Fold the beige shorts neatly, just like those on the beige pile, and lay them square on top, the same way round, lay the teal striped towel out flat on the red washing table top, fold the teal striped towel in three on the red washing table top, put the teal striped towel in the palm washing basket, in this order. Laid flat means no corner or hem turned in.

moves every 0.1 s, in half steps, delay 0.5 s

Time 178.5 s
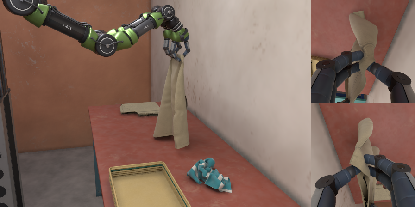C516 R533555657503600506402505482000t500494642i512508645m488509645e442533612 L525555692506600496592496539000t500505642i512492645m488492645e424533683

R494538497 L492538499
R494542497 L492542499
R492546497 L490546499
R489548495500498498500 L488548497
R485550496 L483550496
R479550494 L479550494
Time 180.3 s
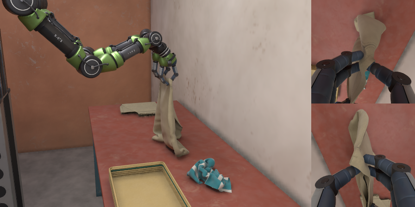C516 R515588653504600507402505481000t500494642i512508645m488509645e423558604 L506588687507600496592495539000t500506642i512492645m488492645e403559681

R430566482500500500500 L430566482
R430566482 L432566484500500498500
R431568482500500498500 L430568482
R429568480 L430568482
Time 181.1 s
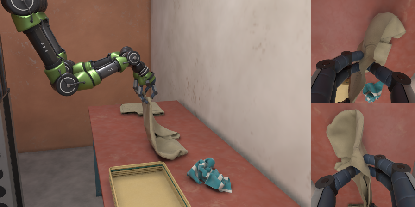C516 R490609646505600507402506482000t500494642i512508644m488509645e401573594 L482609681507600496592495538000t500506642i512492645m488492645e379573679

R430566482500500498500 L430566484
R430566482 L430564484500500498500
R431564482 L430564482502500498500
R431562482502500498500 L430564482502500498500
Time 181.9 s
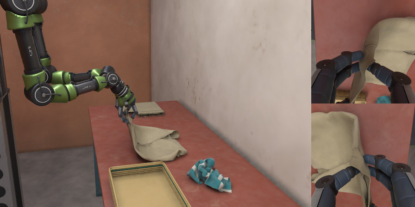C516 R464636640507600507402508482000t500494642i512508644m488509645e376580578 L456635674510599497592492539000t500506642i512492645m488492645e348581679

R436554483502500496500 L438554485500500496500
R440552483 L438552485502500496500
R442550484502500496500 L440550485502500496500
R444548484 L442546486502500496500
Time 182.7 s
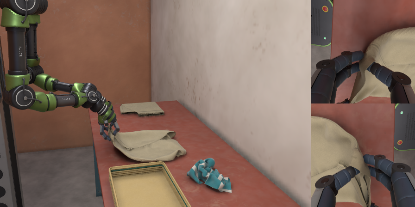C516 R443655634511599508402513482000t500494642i512508644m488509645e363580565 L434655668514599498591488539000t500506642i512492645m488492645e331580683

R456534489 L456534489502500498500
R461530490500500498500 L461530490
R465528490 L465526492500498498500
R471524491 L469524493
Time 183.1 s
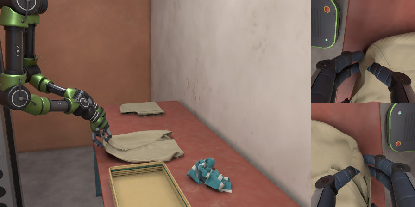C516 R434663631513599509403515482000t500494642i512508644m488509645e360579560 L425663666516599499591486539000t500506642i512492645m488492645e325579686

R481516494 L479516496500500498500
hold
R496500498
hold
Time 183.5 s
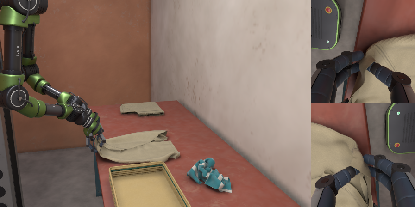C516 R426669630515598509403517482000t500494642i512508644m488509645e359579556 L418669664518598499591484539000t500506642i512492645m488492645e322578689

hold
hold
R498500498m500486494
R498502498t500510495i500492497m500491496
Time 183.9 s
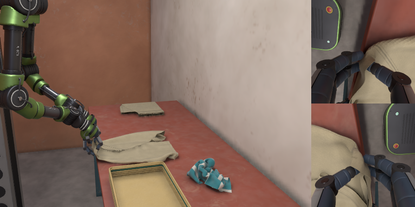C516 R423671629515598509403517482000t500494642i512508644m488509645e360578555 L415671663519598499591483539000t500506642i512492645m488492645e321578691

R496502498t500496500i500503500m500502500
R496502498t500490503i500507502m500506502
R496502498t500481503i500516502m500514502
R496502498t500487503i500510502m500509502
R496502500t500486501i500513501m500512500
R494498501t500497500i500503500m500503500
R494486499t500492500i500509500m500509500
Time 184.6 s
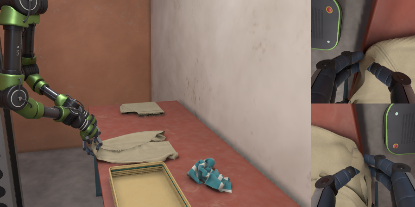C516 R423672628515598509403517482001t500492643i512509645m488510645e360578554 L415671663519598499591483539000t500506642i512492645m488492645e321578691

R494472497t500498500i500503500m500504500
R495462494t500492500i500509500m500509500
R495460494
R495458494
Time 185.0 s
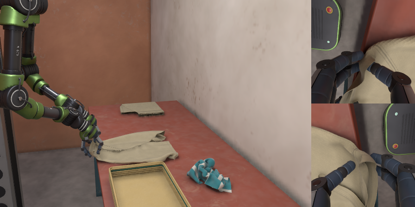C516 R422672628515598509403517482027t500477646i512521647m488521647e360578554 L415671663518598499591483539000t500505642i512492645m488492645e321578691

R497460494500502500500
R507468495500514502500
R520476496499528506500
R530482499497538510500
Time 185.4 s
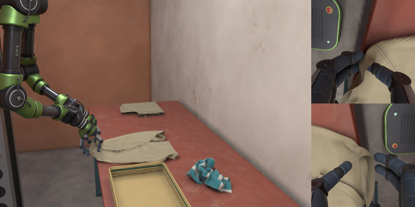C516 R421667628515598509403517482043t500470646i512529647m488529647e358577551 L415671663518598499591483539000t500505642i512492645m488492645e321578691

R532484500497542512500
R532486500497542512500
R530486501495542513500
R528488503495540513500
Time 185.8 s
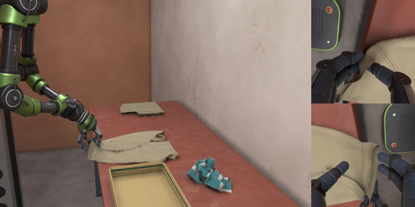C516 R422661627515599509402516487050t500466646i512533647m488533647e357577550 L415671663519598499591483539000t500506642i512492645m488492645e321578691

R528490503495540511500
R527492503497542510500
R529494505497542508500
R527498507499542506500
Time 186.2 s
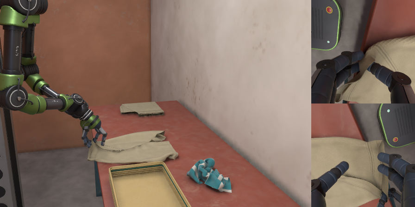C516 R427658626510599505401509509050t500466646i512533647m488533647e359579556 L415671663519598499591483539000t500506642i512492645m488492645e321578691

R527500509498542502500
R525500511500542500500
R526498513500542500500
R524500515500542500500
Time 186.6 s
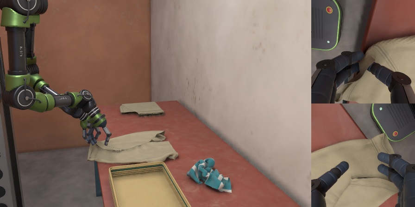C516 R432657627503600501406503534050t500466646i512533647m488533647e364580565 L415671663519598499591483539000t500506642i512492645m488492645e321578691

R524500515498544500500
R524500517498544500500
R522500518500544500500
R520502518500542500500
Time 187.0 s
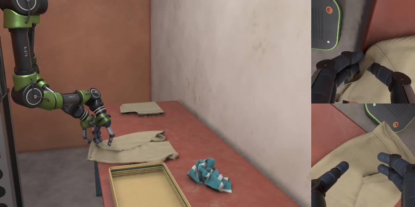C516 R437657628501600500418500558050t500466646i512533647m488533647e370581573 L415671663518598499591483539000t500505642i512492645m488492645e321578691

R518502518500542500500
R516502518500542500500
R514502519500542500500
R510502519500542500500
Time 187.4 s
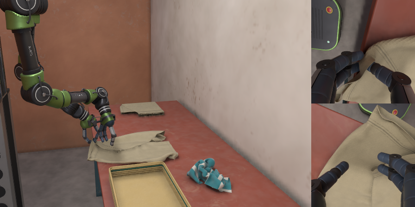C516 R442657632501600500439501580050t500466646i512533647m488533647e378580583 L415671663518598499591483539000t500505642i512492645m488492645e321578691

R508502519500542500500
R506504521500544500500
R506506521500544500500
R505508524500542500500
